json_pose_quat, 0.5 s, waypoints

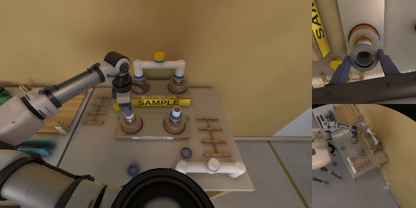R 613 177 959, 0 0 -100, -97 -25 0, 57. Base. Camera 248 9 1420, 66 8 -75, 11 -99 0
{"arm": {"position": [0.613, 0.177, 0.959], "rotation": [0.001, -0.792, 0.611, 0.001], "gripper": 0.057}, "base": [0.000, 0.000, 0.000]}

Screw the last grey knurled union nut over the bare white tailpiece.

{"arm": {"position": [0.613, 0.177, 0.954], "gripper": 0.054}}
